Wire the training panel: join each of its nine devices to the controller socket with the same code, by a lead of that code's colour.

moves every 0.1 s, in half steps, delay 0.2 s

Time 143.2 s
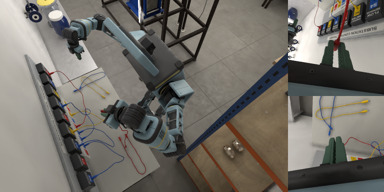C562 R381750463496600494583500444002e415725531 L455680326433566534455500411012e534708295

L495452506502500504500
L486432524503500505500
L474420546502500507500
L465428564501500506500e459440542
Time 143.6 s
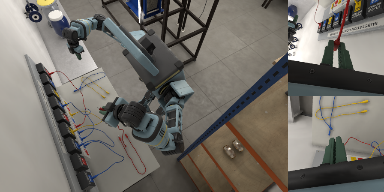C562 R381750463496600494583500444002e415725531 L454673326431564535455501411012e531704297

L460446573502500504500
L459470574
L457492573
L457502576
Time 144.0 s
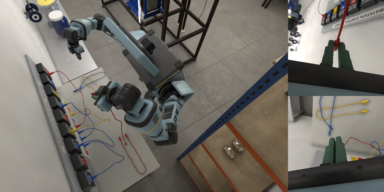C562 R381750463496600494583500444002e415725531 L448659339429561536455500411012e522692305

L457504576e469482526
L459516577
L462532577500500500500
L460562573500500497500
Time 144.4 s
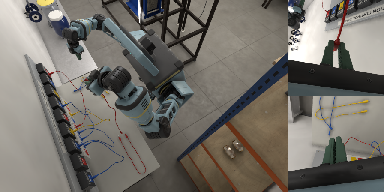C562 R381750463496600494583500444002e415725531 L439658355429561536455500411012e514688311

L460580573500500497500
L465576564500500497500
L473556553e479510507
L485534534
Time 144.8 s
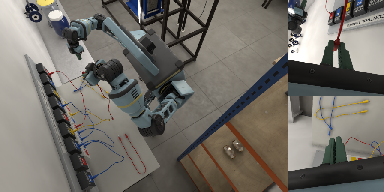C562 R381750463496600494583500444002e415724531 L430670371430562535456500410012e507691313

L494518513
L499510502
L500510497
hold
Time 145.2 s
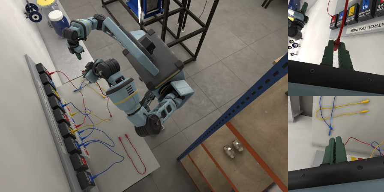C562 R381750463496600494583500444002e415725531 L426678379430562535455500410012e504693314

L500502500498500499500
hold
hold
L500504500
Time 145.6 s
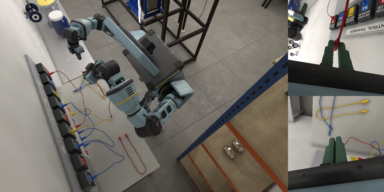C562 R381750463496600494583500444002e415725531 L426680378430562535456500410012e504693314

L498508499
L498516499
L498528499500496500500
L496556499500488497500
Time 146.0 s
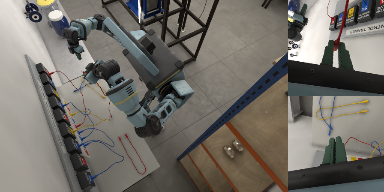C562 R381750463496600494583500444002e415725531 L426680379430563535456500410012e504694313

L488584498502478491500
L470610499507466485500e490516497
L453624501512456479500e475514509
L435624507518452474500e452518525
